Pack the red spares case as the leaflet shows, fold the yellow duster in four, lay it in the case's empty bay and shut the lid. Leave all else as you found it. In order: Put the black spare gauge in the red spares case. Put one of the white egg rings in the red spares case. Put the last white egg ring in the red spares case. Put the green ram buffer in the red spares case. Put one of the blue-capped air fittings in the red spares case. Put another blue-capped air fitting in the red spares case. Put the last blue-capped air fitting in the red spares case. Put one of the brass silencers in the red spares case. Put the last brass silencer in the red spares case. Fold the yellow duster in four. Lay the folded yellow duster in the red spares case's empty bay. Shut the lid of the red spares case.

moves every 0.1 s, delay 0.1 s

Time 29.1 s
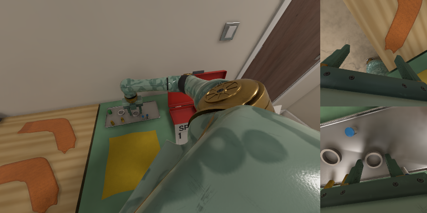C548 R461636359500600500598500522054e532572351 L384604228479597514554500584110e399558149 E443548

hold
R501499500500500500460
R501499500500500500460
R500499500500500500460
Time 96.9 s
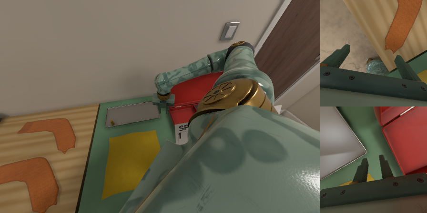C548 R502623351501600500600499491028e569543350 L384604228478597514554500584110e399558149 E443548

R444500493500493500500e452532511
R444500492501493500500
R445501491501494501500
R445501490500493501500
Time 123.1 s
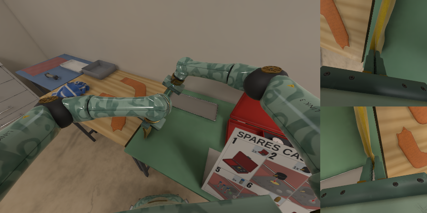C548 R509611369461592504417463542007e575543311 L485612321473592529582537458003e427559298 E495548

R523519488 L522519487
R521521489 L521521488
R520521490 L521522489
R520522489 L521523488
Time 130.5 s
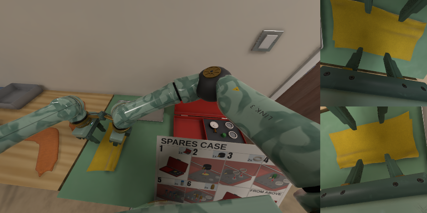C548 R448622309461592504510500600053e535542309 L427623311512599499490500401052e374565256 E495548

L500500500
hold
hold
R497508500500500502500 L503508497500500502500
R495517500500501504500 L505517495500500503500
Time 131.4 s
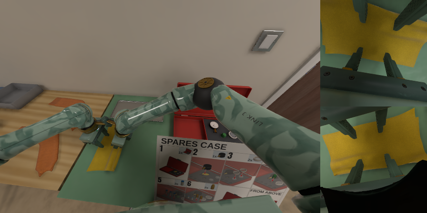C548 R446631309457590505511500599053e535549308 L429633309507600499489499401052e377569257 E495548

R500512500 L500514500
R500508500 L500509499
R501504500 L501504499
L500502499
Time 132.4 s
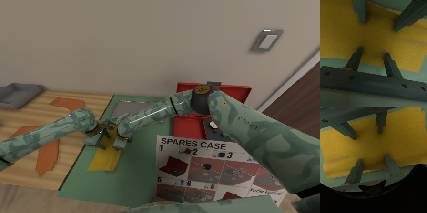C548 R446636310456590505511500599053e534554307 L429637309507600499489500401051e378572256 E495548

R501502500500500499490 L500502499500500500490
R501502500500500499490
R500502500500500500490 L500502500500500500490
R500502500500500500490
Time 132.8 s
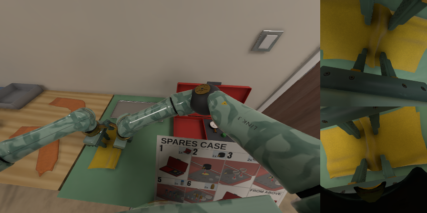C548 R446636310456590505511500599024e534554307 L429637309507600499489500401022e378572256 E495548

R500502500499500499490 L500502500500500500490
R500502500499500499490
R500502500500500500493 L500502500500500500494
R501502500500500500493 L500502500500500500494
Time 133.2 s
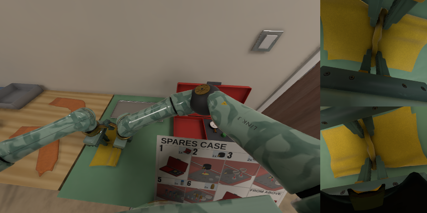C548 R445636310457590505511500599006e534554307 L429637309506600500489500401005e378572256 E495548

R501502500
hold
L500502499
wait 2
R501494500 L500494499
R501485500 L500484499
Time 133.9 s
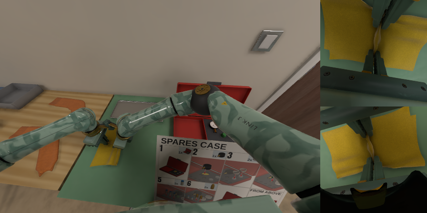C548 R445636310456590505511500599005e534554307 L429637309506600500489500401005e378572256 E495548

R501473500 L500472500
R501465500e504473505 L500465500
R500461500e505470505 L500461500
R500460500501499500500e502469503 L500459500500500499500
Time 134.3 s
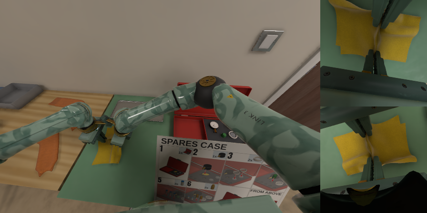C548 R446626309456590505512500599004e535546308 L429627309507600500489500401004e376567257 E495548

R500460500502500498500e501469501 L500459500502500498500
R502458502504500497500 L501458501504500497500
R507464505506500495500 L506464505505500496500
R513470514507500495500 L513469513506500495500
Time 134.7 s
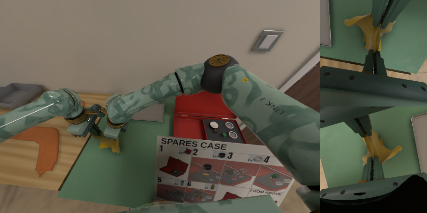C548 R446609310458590508511497599004e536533309 L429610309509600503489504401004e373559257 E495548

R522480524507500495500 L522479523506500495500
R530488531506500496500 L530487532506500496500
R535493536506500496500 L535492537506500496500
R537494538506500496500 L537494537507500497500
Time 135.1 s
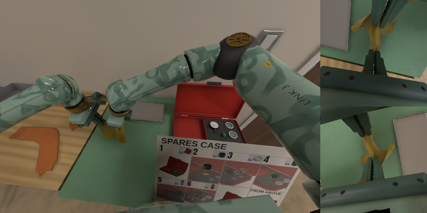C548 R454599319464592517511486598004e542524310 L438601318516598512489513401004e377558264 E495548

R538495535506500496500 L537495535507500497500
R539496531506500496500 L539495531507500496500
R543497524506501496500e530490500 L543496524507500496500
R547498517506501496500 L547497517507501496500
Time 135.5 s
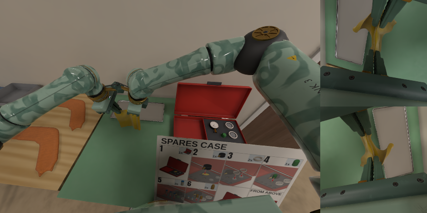C548 R470597334469592525510477597004e555522311 L454599333521596520490522403004e388562277 E495548

R550498510507501496500 L551498511507501496500
R551498506507501496500 L552499507507501496500e532513516
R553499505506502496500 L553499504507501496500e534513515
R552500504505501496500 L553500503507500497500e536511514
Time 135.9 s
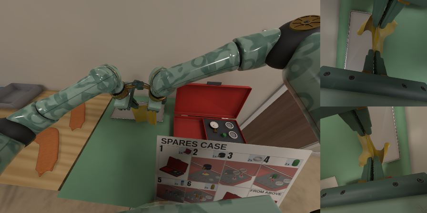C548 R491596339474590534510467594004e571518310 L474598339526592528490531406004e401566286 E495548

R552502503504501497500 L552501503506500498500
R552502503504501498500 L553502502505500499500
R552503502503500499500 L552503502504500499500
R552503501503500499500 L552503501504500499500
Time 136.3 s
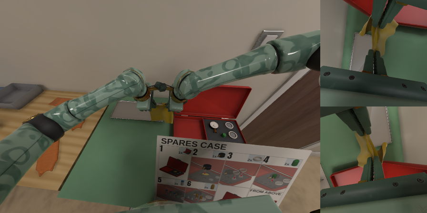C548 R513597341478589541510461591004e589517305 L496598340529589535491539408004e417569292 E495548

R551503501503500499500 L552502501
R550503502503500499500e546516471 L552502501503500500500
R550503502503500499500e542517469 L551502501504500499500
R548503501503501499500e538515467 L548503501504500499500
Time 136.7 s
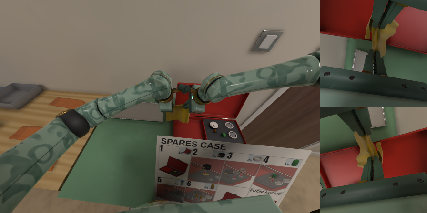C548 R535598342478587544509456590004e609522294 L518600342530587538491543410004e436569296 E495548

R539501502e530515471 L540502500503500499500
R528501501502500500500e521516477 L530501500
R516501500 L516501499502500500500
hold
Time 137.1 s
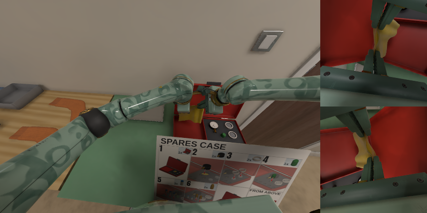C548 R551600343478585547509453588004e622529282 L535601342530586542491546412004e451568295 E495548

hold
hold
hold
hold
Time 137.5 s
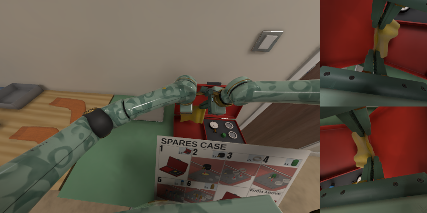C548 R553600342478585548509453588004e624530281 L536601342530585543491547412004e453567295 E495548

hold
hold
hold
hold
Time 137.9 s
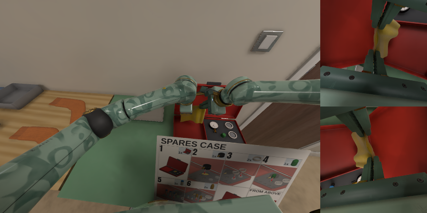C548 R553600342478585548509453588004e624530281 L536601342530585543491547412004e453568295 E495548

hold
L500499500
hold
R500500500
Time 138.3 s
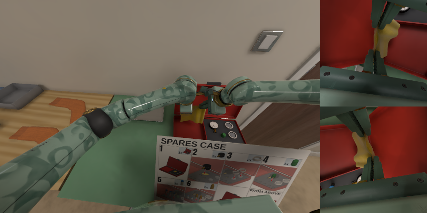C548 R553600342478585548509453588004e624530281 L536601342530585543491547412004e453568295 E495548

hold
hold
hold
hold
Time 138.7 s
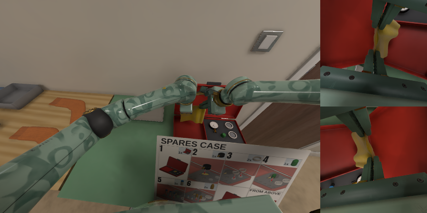C548 R553600343478585548509453588004e623530281 L536601342530585543491547412004e453567295 E495548

hold
hold
hold
hold
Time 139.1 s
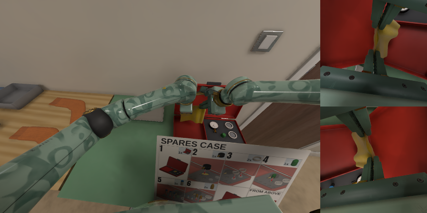C548 R553600343478585548509453588004e623530281 L536601342530585543491547412004e453567295 E495548

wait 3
R501504506503500499500 L501504505503500499500
R501509512506500499500 L501510511506500499500
R501516513507501499500 L501517513507500499500
R501519510506501499500 L501519511506500499500
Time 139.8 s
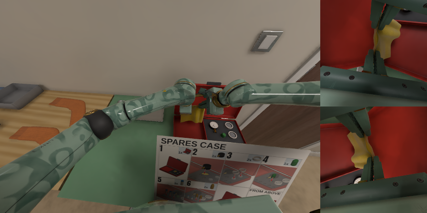C548 R553603346479583552508448585004e623531282 L537604345531583547492552415004e453569295 E495548

R500522502503500500500 L500522503
R500523493498500501500 L499523493498500500500
R499521482493500501500 L498521482493500501500
R497519473489500501500 L497519474489500501500
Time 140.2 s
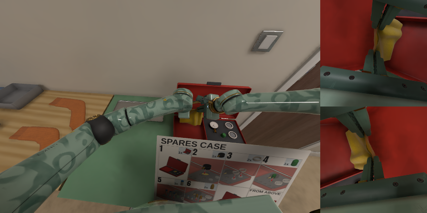C548 R553612346480582553509448585004e622537284 L537614345531582548492552415004e453573293 E495548

R497517469487500501500 L497517470487501501500
R497516469486500501500 L496517469486500502500
R497517469486500501500 L497517469486500502500
R497517470487500501500e502506499 L497518470487500501500
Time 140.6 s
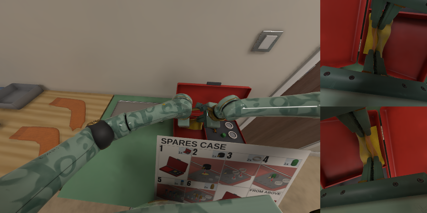C548 R552620333478590537510464593004e622538283 L535621333529590532491536407004e452577291 E495548

R497517472488500501500 L497518472488500501500
R497518473489500501500 L497518473489500501500
R497518474490500501500 L498517474490501501500
R497517474490500501500 L497517474490500502500
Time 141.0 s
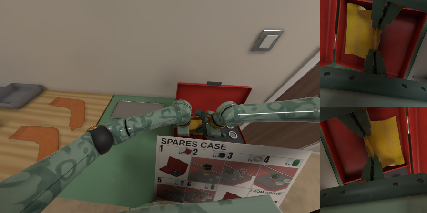C548 R551627321477595522510480598004e622540283 L534628321528595516490520402004e451581288 E495548

R498514477491500501500 L497514478490500501500
R498510482492500501518 L498510482492500501518
R499504487494500501500 L498504487494500501500
R499498490496500500511 L499498490496500501517
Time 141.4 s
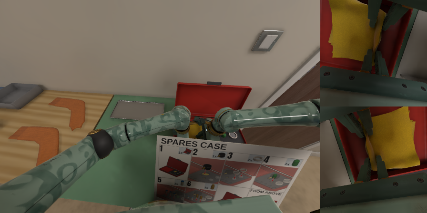C548 R550633313475596510511493599022e621542284 L533634312526596504490507401022e451584286 E495548

R499491492497500500500 L499491493497500500500
R499485494 L499486494
R501480497498500501500 L499480497498500500500
R502476500498500500500 L498476500498500501500
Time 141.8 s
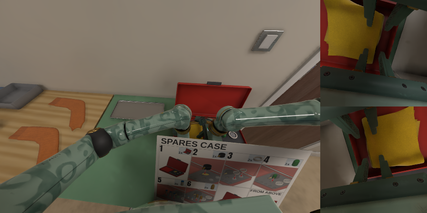C548 R550628310475597506511496599027e622541283 L533630309526596501490504401027e450583287 E495548

R504472504498500500500 L496471504498500500500
R506468506498500500500 L495468507498500500500
R506471506 L495471508
R505477505499499500500 L496476506499501500500
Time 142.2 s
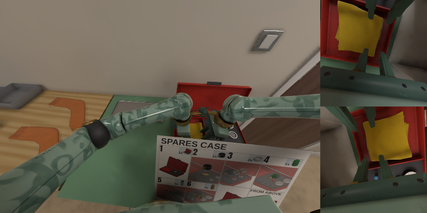C548 R552616312474597504511499599027e625535279 L531617312526597498490501400027e449577291 E495548

R503487503 L497486504
R501495501
R500499500
hold
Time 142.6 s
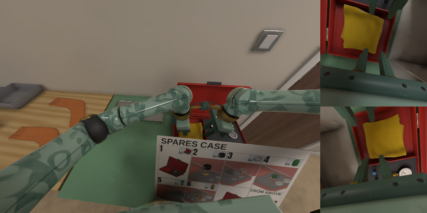C548 R553611313474597503510500599027e626533277 L530613313526596497489500401027e448573293 E495548

R500497500500501500500 L498499500
R500485502500505500500 L487494504500498500500
R500470505500509500500 L474489508500497500500
R500456507500512500500 L462484511500496500500
R501449509500515500505 L455482513500495501500e462492503
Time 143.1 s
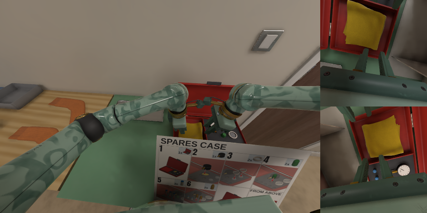C548 R553605314474597504517500599027e627531276 L525610315526596498492500400027e443572294 E495548

R502447511500518500500 L451483513500494501500
R503449514501521500510 L449487512499494501500
R506459522504528502500 L446491510499493502500
R510472528508534504515 L446496506499492503500
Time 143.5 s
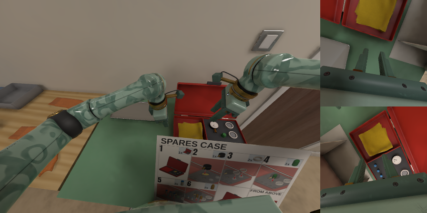C548 R554583318476596512541499591041e628523272 L505604320526597500500500400027e426568294 E495548

R513483532510537505500e502495493 L445499504500492503500e458496487
R515489533511538506514e501495497 L445500504500492503504e460497484
R516493534511538506500 L444501503499491504500e461495482
R516495533511537505513 L445500502499490504512e463493480
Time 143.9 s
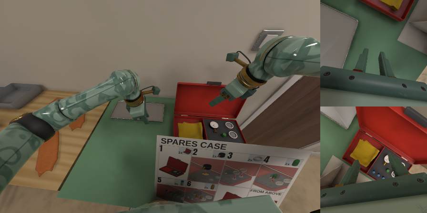C548 R559574331481592535581495558070e628521270 L482602322522597503511500401029e407566289 E495548

R516496532510535505500 L446500499499489503500
R516496533510533505507 L445499495499486502525
R514499536509527504500 L446498490499483502500
R512501537507521502500 L448496486500481501530
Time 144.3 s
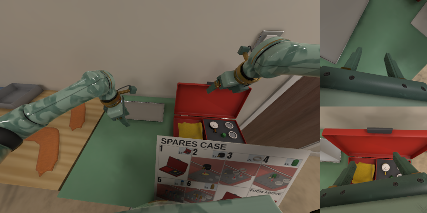C548 R566573345497584554600497509090e626519274 L459603322518598505528500404066e391563279 E495548

R508504534503512501500 L452496482500480501500
R505504530 L455496481499480501515
R502503518501500500500 L465497484499484500500
L475497488500488500500
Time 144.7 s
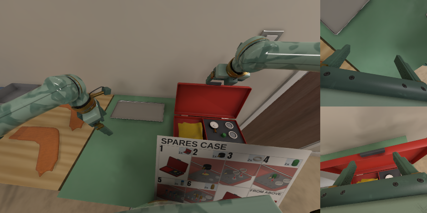C548 R570574360506581558599500489090e621518281 L439601315514598510554501416110e376558264 E495548

L487498493500494500500
hold
L499500500
hold
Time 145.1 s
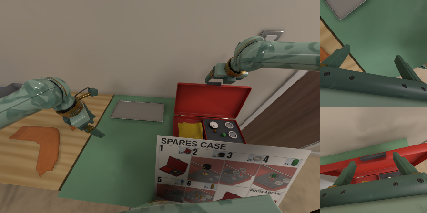C548 R570574362506581559599500489090e620518282 L432601312514598511563500422110e372556257 E495548

hold
hold
hold
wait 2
R500505504 L500499500
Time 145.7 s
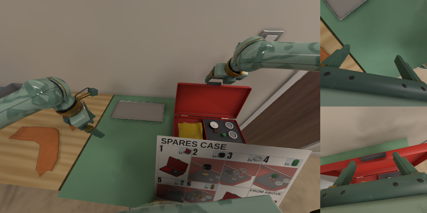C548 R570574361506581559599500490090e620518282 L432601312514598511563500422110e372556257 E495548

R500510508
R501512510
R500510509500500500478
R500506505
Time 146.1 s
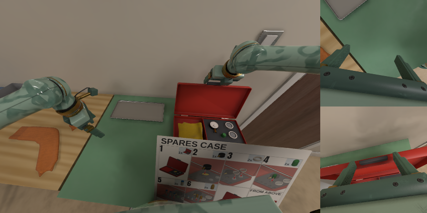C548 R570579365506581558599500489087e619520284 L432600312514598511563500422110e372556257 E495548

hold
hold
R501501501499500500500
hold
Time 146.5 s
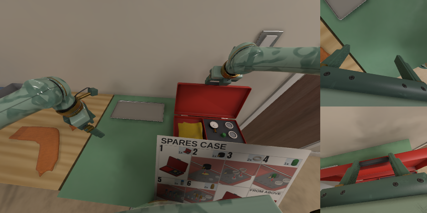C548 R570579366506581558599500489070e618520285 L432600313514598511563500422110e372556258 E495548

hold
R499499486501499500500
R498498471500499500500
R496498459495499500500e510495485
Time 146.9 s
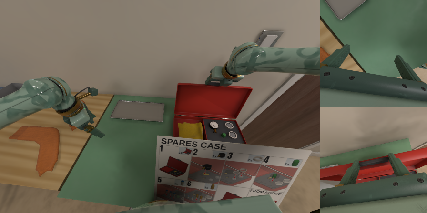C548 R570578362506581559599500490070e619520284 L432601312514598511563500422110e372556257 E495548

R496500455489500501500
R496502455484500502500
R496505457481500502500
R496508459479500502500 L501500500
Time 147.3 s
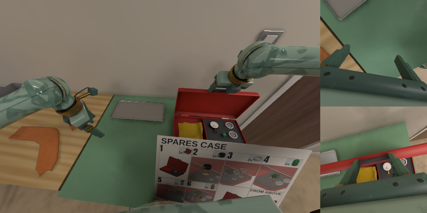C548 R568578345505589546599500490070e623518278 L432600312514598511563500422110e372555258 E495548

R496510461479500502500
R497512464479500503500
R497514467479499503500e499504503
R497515470479499502500e498506506
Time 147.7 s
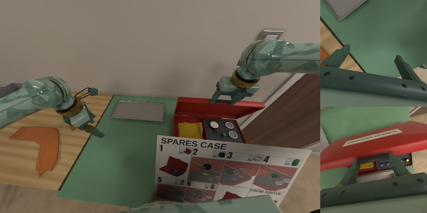C548 R566581329502598519599500489070e623516277 L432600312514598511563500422110e372556258 E495548

R497517471478499502500
R498518472479499502500
R498519473480499502500
R498522472480500502500
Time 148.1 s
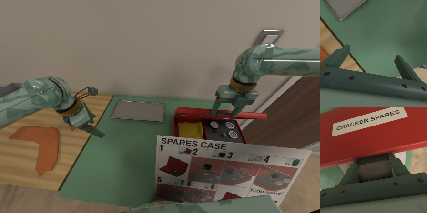C548 R565588317499599490599500490070e622518279 L432600312514598511563500422110e372555258 E495548

R498524474480500502500e495516512
R498526475480500502500e495519514
R498529476481499502500e492518514
R498533477483499502500e494523512
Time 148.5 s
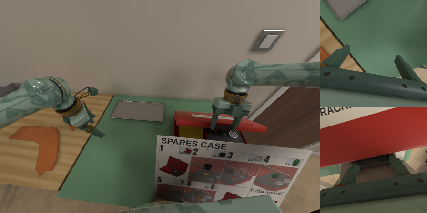C548 R564598306496592462599500489070e620523284 L432600312514598511563500422110e372556258 E495548

R498537478487500502500e495530510
R499534482492500501500e497526506
R499530487
R500527491504500500500
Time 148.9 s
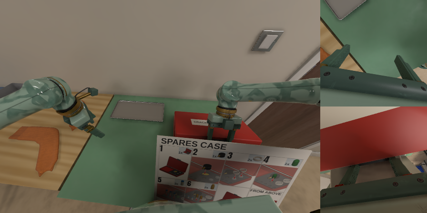C548 R563612298495585447599499490070e618534288 L432600312514598511563500422110e372556258 E495548

R500525493508500500500
R500520495508500500500
R500515496507499500500
R500512497505499500500
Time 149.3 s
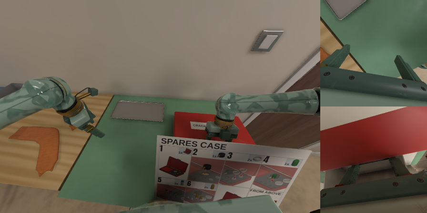C548 R563622295496590457599499489070e620538286 L432601312514598511563500422110e372556258 E495548

R500509498504499500500
R500507498503500500500
R500506498503500500500
R500506499
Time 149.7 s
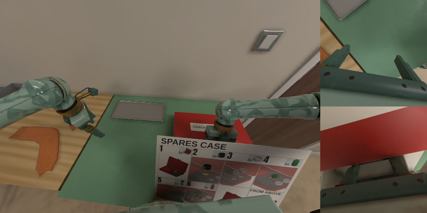C548 R563626295496593463599500489070e621540285 L432601312514598511563500422110e372556258 E495548

R500505499502499500500
hold
R500500499
hold
